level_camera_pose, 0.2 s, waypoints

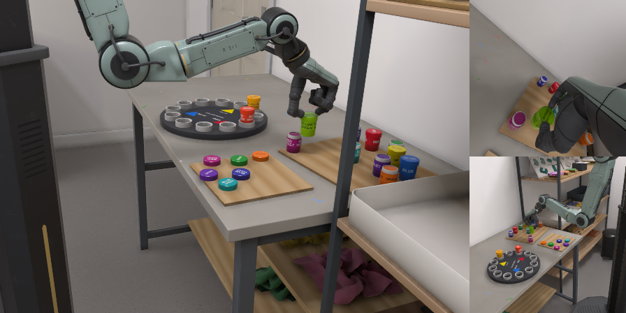R 203 359 1132, 1 100 -1, 89 0 45, 21, tips 22 27 130, 23 82 131, 8 54 76, -13 52 67. Base. Camera 1273, 1 39 92, 100 -3 0
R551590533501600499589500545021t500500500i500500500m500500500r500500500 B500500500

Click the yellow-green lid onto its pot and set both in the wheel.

R544588545500600500587499549007t502519492i503481492m500500501
